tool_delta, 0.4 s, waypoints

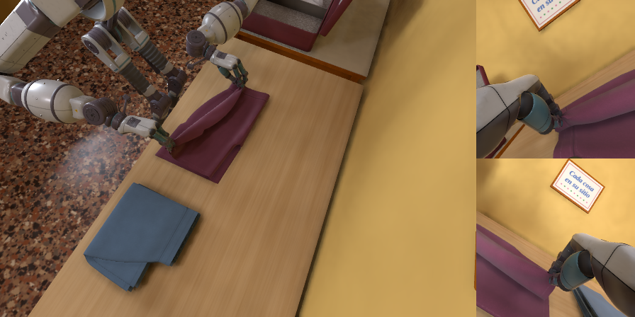R -219 807 405, 58 77 -26, 70 -64 -33, 0, tips 22 46 154, 31 64 155, 11 62 155. L 58 839 738, 58 77 -26, -70 64 32, 0, tips 23 -43 154, 30 -62 155, 10 -60 154. Base. Camera 1699, 5 91 40, 100 -5 0

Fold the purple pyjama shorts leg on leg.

R500543505499500500501t503541481i497472486m496486492 L500476501501500500500t504459482i499527487m497512494 B500500500
